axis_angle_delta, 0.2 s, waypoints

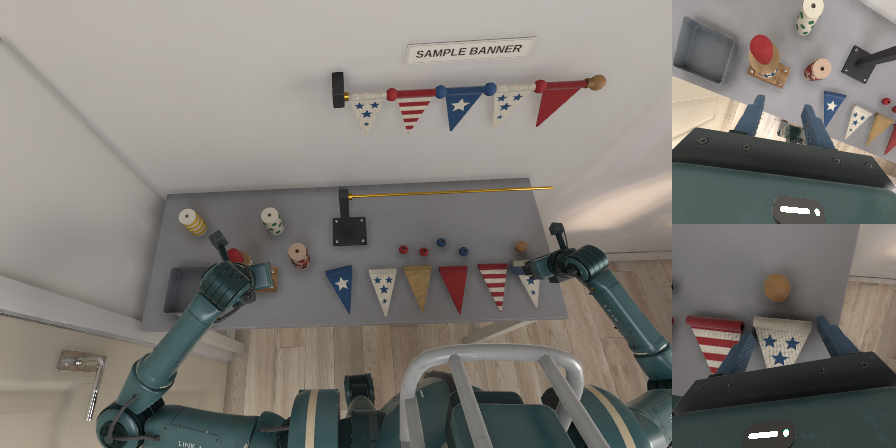R 441 -340 20, 30 9 -95, 30 -95 0, 86. L 364 363 243, 35 7 -94, 19 -98 0, 52. Base. Camera 136 146 990, 42 4 -91, -2 -100 -5

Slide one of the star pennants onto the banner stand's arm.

right position: 0.2 0.1 -0.6; rotation: -0.46 -0.88 -0.12 0.1
base: 0.0 0.0 0.0
